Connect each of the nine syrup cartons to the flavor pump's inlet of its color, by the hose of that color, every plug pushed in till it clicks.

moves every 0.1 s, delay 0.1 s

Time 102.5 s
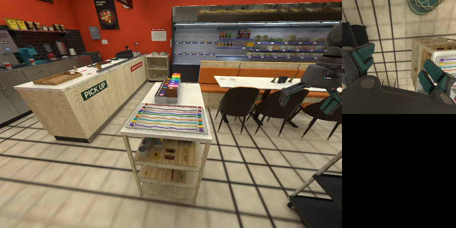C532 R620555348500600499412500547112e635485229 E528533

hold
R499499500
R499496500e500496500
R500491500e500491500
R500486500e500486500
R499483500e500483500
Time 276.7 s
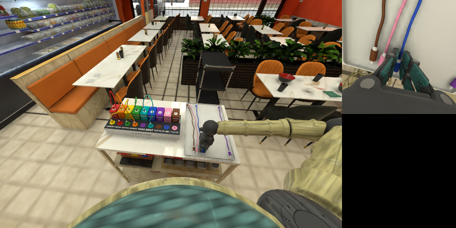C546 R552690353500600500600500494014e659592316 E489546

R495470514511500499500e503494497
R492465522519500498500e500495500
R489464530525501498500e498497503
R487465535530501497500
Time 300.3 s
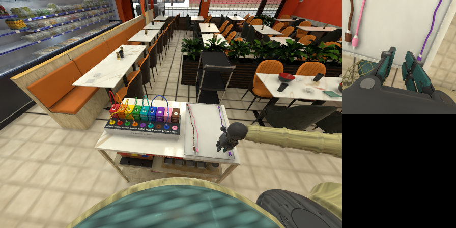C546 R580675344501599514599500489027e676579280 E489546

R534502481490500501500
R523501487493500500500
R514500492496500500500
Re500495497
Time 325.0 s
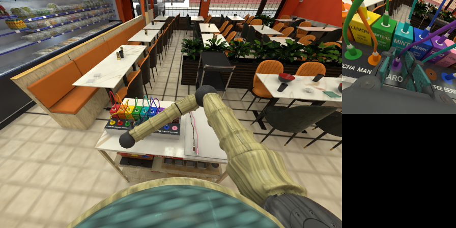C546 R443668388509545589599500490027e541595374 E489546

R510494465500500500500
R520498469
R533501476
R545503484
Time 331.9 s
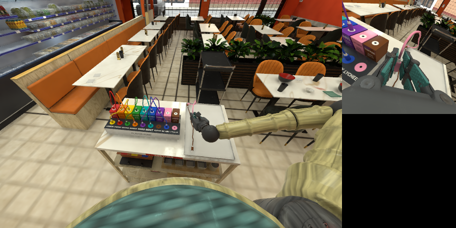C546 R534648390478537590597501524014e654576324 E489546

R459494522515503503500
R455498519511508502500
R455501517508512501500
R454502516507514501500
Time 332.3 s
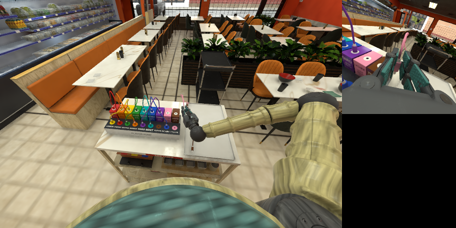C546 R518644400479514597598500521014e637581343 E489546

R456504515507515501500
R458507513506515500500
R464508510505514500500
R472507506503510500500
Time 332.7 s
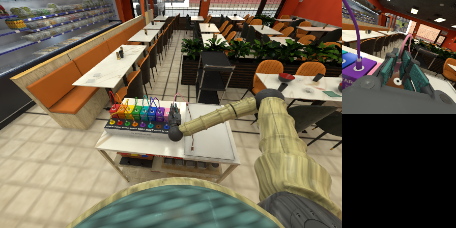C546 R499646407499504600600500501014e607592362 E489546

R481506502501506500500
R489504501500503500500
R495502500
hold
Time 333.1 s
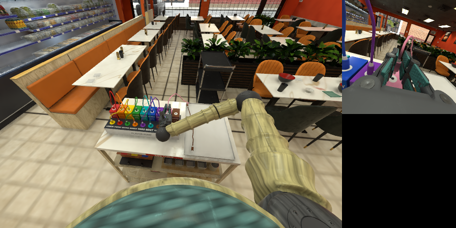C546 R490648409510501599599500490014e593598367 E489546

R499500500
hold
hold
hold
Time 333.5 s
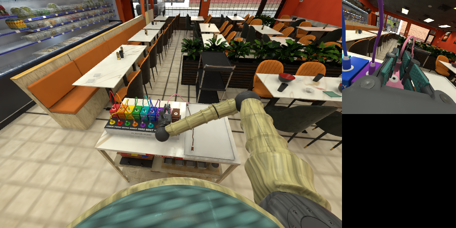C546 R490648409510501599599500490014e592598367 E489546

hold
hold
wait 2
R501502498502500500500
R502505496503500499500
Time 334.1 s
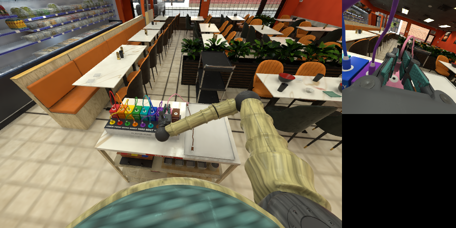C546 R490648409510501599599500490014e592598367 E489546

R501506497
R500506499
R500507500
R500508499
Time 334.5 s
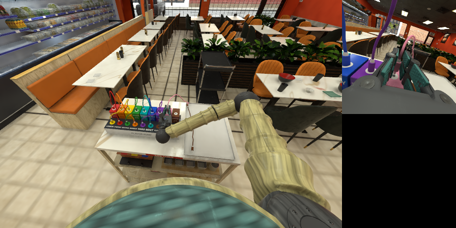C546 R490651408510498599599500490014e592600367 E489546

R500508499
R500508500
R500507500
hold
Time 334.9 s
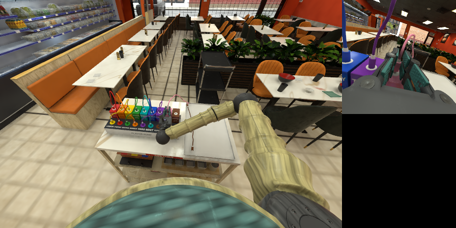C546 R490653408510498599599500490014e591601367 E489546

hold
R500508500
R500512500
R500514500
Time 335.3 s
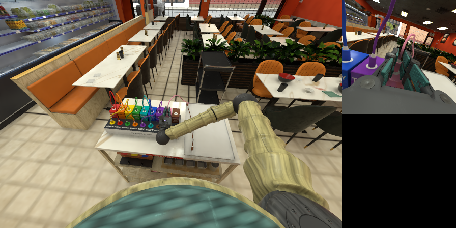C546 R490654408510497599599500490014e591602367 E489546

R500515501
R500513500
R500512500
R500507500
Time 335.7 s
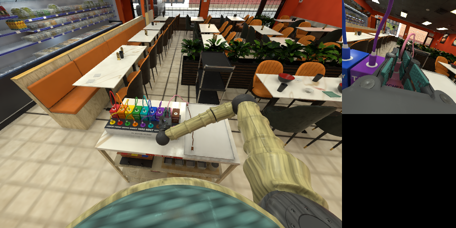C545 R490655409510496599599500490014e590603368 E489546

R500503500
R500502500
hold
R500502500
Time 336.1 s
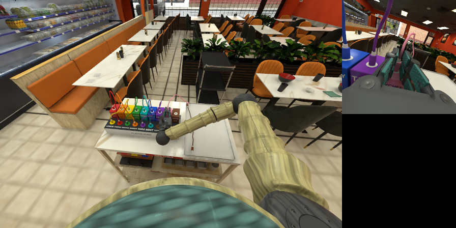C546 R490655408510498599599500490014e591602367 E489546

hold
R500500500500500500500
hold
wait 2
R500500500500500500513
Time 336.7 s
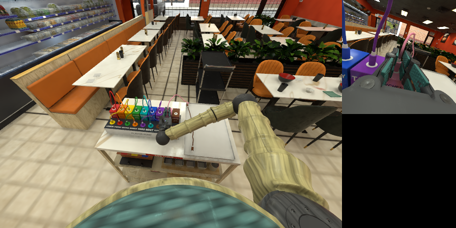C546 R490655408510498599599500490014e591602367 E489546

hold
hold
hold
hold
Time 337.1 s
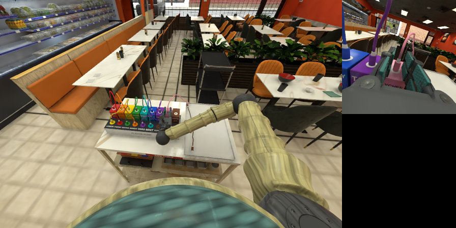C546 R490655408510499599599500490027e591602367 E489546

R499500496
R499500491
R500498485499498499500
R501495481496497499500
R506490480491495499500
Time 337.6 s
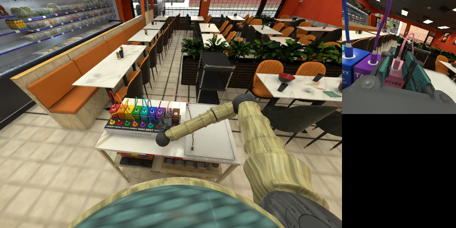C546 R490655404509499600600500491027e591602366 E489546

R511486482486492499500
R517483487481491499500
R522483493476490498500
R524484499474489497500
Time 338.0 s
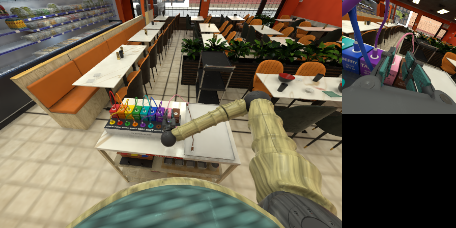C546 R495649397499519598600497501027e604594363 E489546

R524486502475489497500
R523490507477489495500
R521494513479488492500
R520497518480486491500
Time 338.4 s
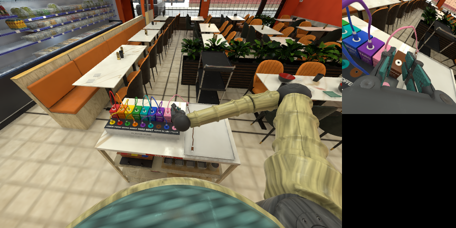C546 R505644398487552584598495518027e627577351 E489546

R520499520481484491500
R520501520481481491500
R519500521481479491500e512475486
R518500521482478491500
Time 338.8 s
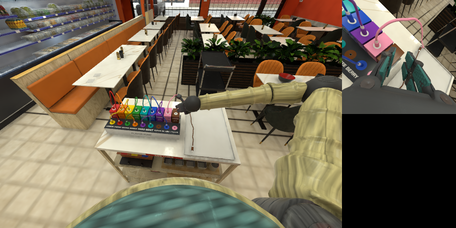C546 R514644406478576562590490543027e637564342 E489546

R516501518484478492500e497475498
R515502518486477493500e492473502
R514503521489476493500
R514505524491475492500
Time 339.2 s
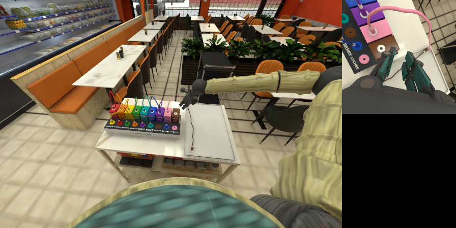C546 R521644414472590534570495571027e637553340 E489546

R513510527493473492500
R513513532496471492500
R513515536498469492500
R514516540500467492500
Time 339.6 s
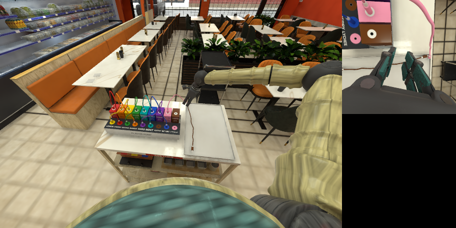C546 R527648426473595514536497593027e630553346 E489546

R514517542501465492500
R515519545502463491500
R515520548503462491500
R516521549503462490500
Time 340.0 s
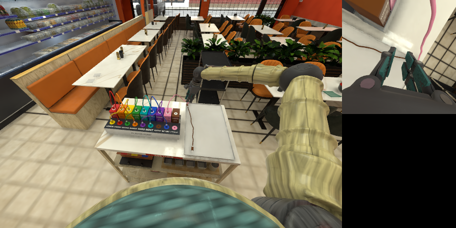C546 R534655445481598501485496599027e618560356 E489546

R516521549503463490500
R515518545504467491500
R514517540504473492500
R510512529503481494500
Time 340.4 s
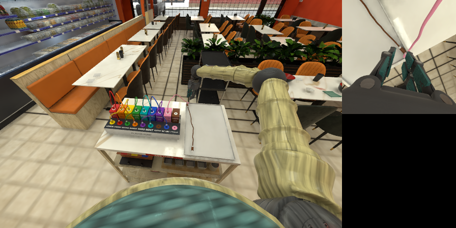C546 R541664466493600497436498577027e599569366 E489546

R506508520503488496500
R503503510502494497500
hold
R500499500
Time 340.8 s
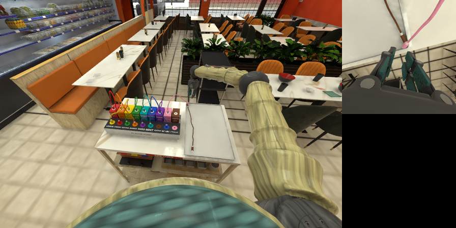C546 R544668475499600499422500562027e590574370 E489546

hold
R499500500500500500497
R497503498498502502500
R493508497495504505500
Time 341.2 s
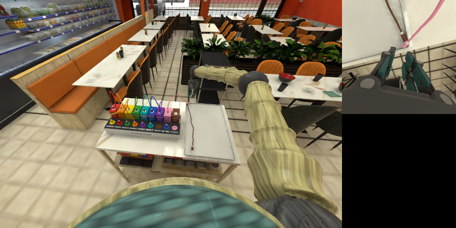C546 R544668475500600499421500562024e589574370 E489546

R487515495491508509500
R482522493487511513500
R483526493487511512500
R485526493490509510500
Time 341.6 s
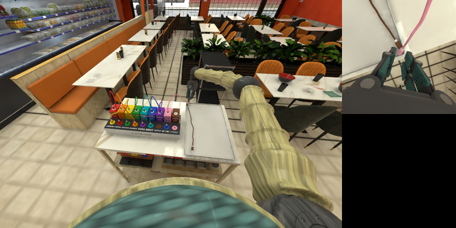C546 R540674473487598487429499570024e584583372 E489546

R489521494494505506500
R493517495
R495511497
R497507498
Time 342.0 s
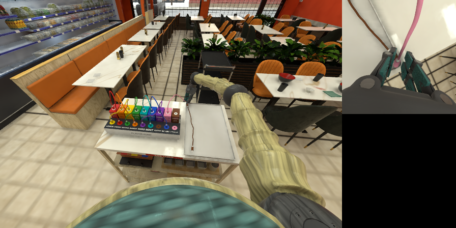C546 R535684471476595479435500576024e577593372 E489546

R499503499
R500501499500500500476
R500499499
hold
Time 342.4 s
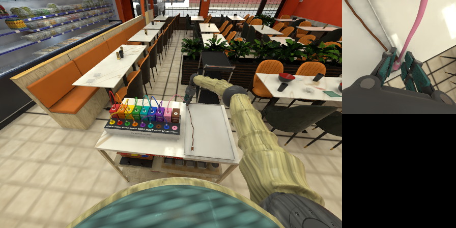C546 R534686470476595479435500576024e577594372 E489546

R500499499
hold
hold
hold
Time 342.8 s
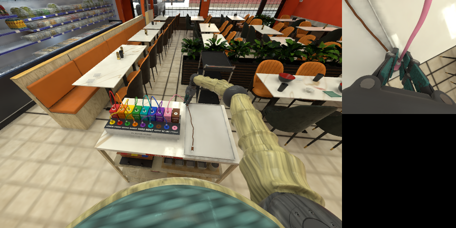C546 R534686470476595479435500576015e578594372 E489546

hold
R499492499
R499484499500501500500
R500474497501504499500
R500467493501507498500
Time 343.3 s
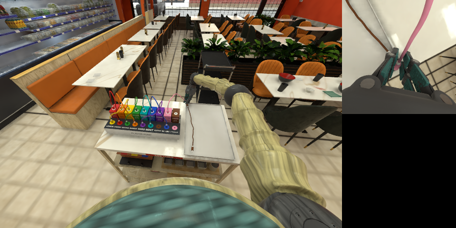C546 R534683470476595479435500576015e579592372 E489546

R499460488501513495500
R497457483502520493500
R497457478503525492500
R497459475502528491500
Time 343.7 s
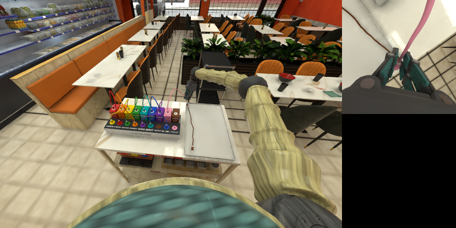C546 R534668466479597486451502587015e593577369 E489546

R496462473502528490500
R495464472502527491500
R494470468503526494500
R492478462503524497500
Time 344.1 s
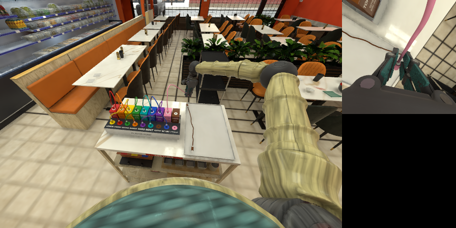C546 R532651454489599498491501600015e606558362 E489546

R490487455504524501500
R488494451504524505500
R486499448504524508500
R485501447505524508500
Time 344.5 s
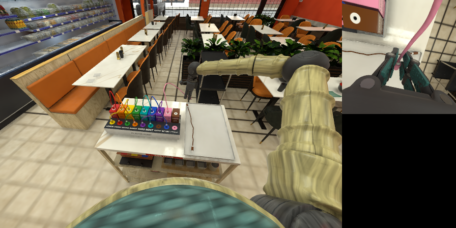C546 R528645436490599508527495596015e618548354 E489546

R485502447505525508500
R485502448504526509500e521497483
R486502450504526509500e519500485
R487502453504526508500e517510489
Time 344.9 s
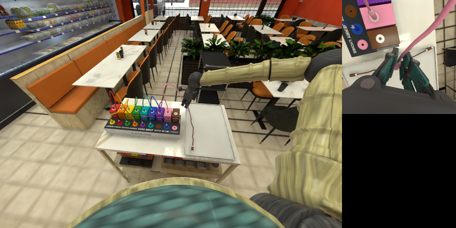C546 R522645413483596521561494579015e629544345 E489546

R487503458505526508500e511513494
R487506464508525507500e504512500
R486508469511524507500
R485511477515523507500
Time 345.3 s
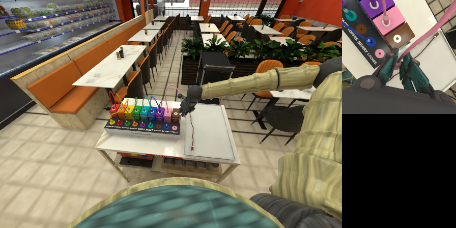C546 R517647395483592536586496550015e633549343 E489546

R484514485519522507500
R482518492524521506500
R481521497527520505500
R481521499527518504500e447549537
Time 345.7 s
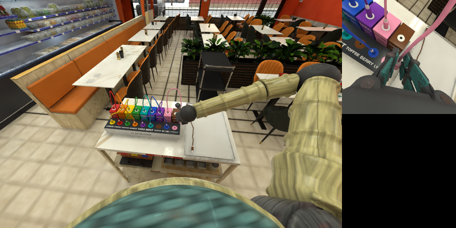C546 R510652387491576564598496519015e625559351 E489546

R484519501524516503500e447547532
R489517502519513502500
R493514503513509501500
R497512503507504500500
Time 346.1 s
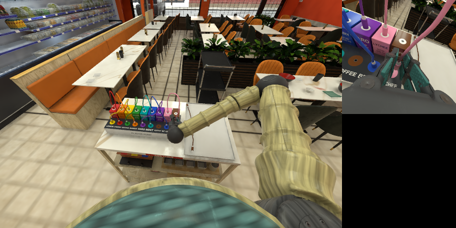C546 R504661387505550586600500494015e605577364 E489546

R499506503
R500503502
R500500501
hold
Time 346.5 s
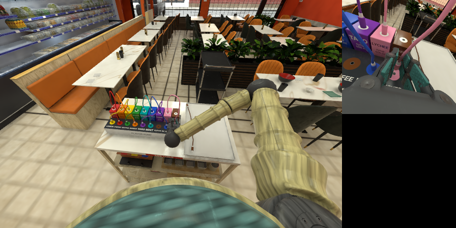C546 R503664388508545589600500491015e600581366 E489546

hold
hold
R500500498496501500500
R500500495492501500500
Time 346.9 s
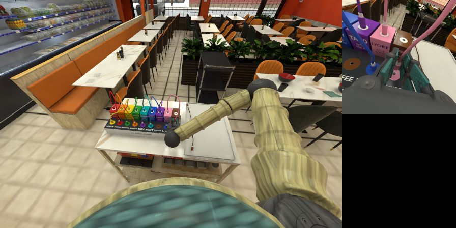C546 R503664388508546589600500491015e600581366 E489546

R500501496493500500500
R500503498
R500505500
R499506500
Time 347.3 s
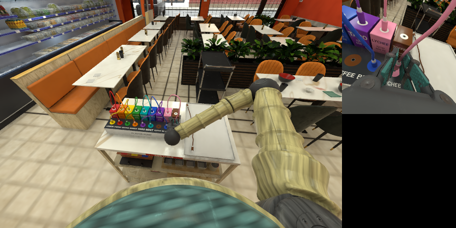C546 R503665387509552585600500490015e602580365 E489546

R500507501
R501507502
R501506502
R500505501
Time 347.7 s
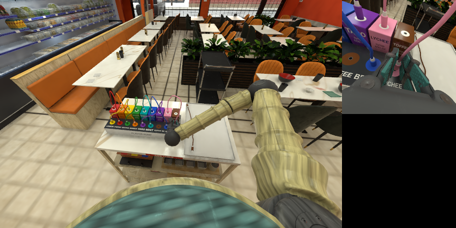C546 R504668388509552585600500490015e602582366 E489546

R500505500
R499506500
hold
hold
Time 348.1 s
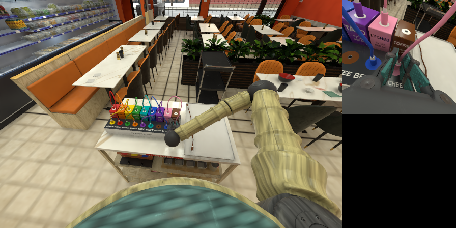C546 R503669388509552585600500490015e601583366 E489546

R500502500
hold
R500503500
R500506500
R500510500
R500513500
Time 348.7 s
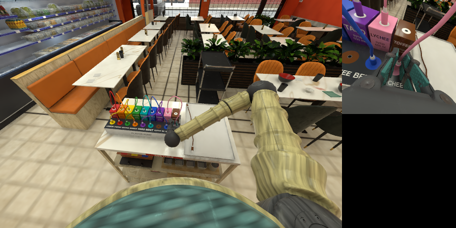C546 R503670388509551585600500490015e601583366 E489546

R500514501
R500511501
R500510501
R500506501
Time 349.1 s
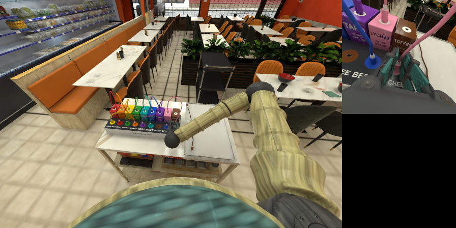C545 R503671388509550586599500490015e600585367 E489546

R500501501
R500500501
hold
hold
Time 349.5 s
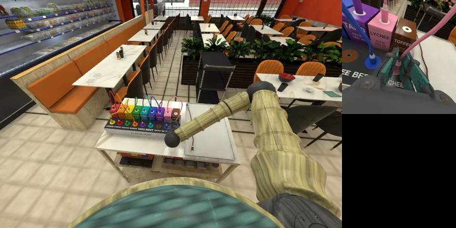C546 R503671388509552585600500490015e601584366 E489546

hold
hold
R500501501
hold
hold
R500500500
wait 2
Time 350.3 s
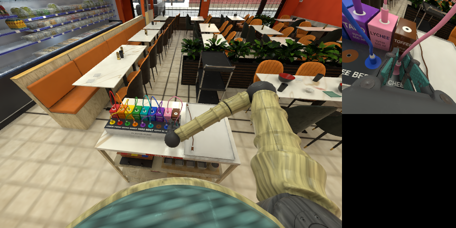C546 R503671388509552585600500490015e601584366 E489546

hold
R500500500500500500512
hold
hold
hold
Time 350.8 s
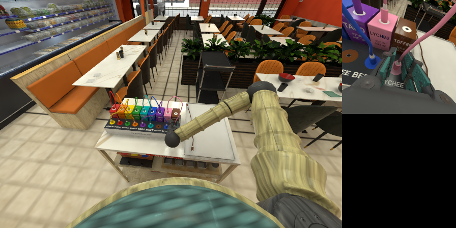C546 R503671388508552585600500490027e601584366 E489546

R499499499
R499496496
R500493491
R502489486499500500500
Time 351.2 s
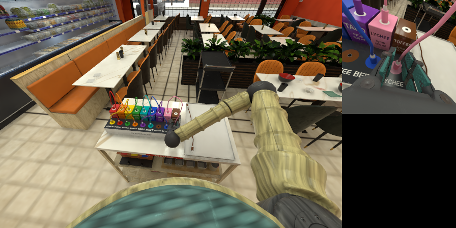C546 R503670387509552585600500490027e601584366 E489546

R509488482496503501500
R520490482491510502500
R532496483486517503500
R542505484481524505500
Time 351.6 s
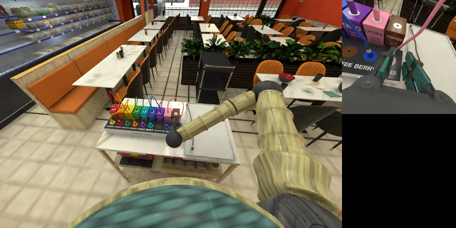C546 R509665379515560579598501481027e606582364 E489546

R544513482478523507500
R539518475475514510500
R530517466472501511500
R521515456470487511500
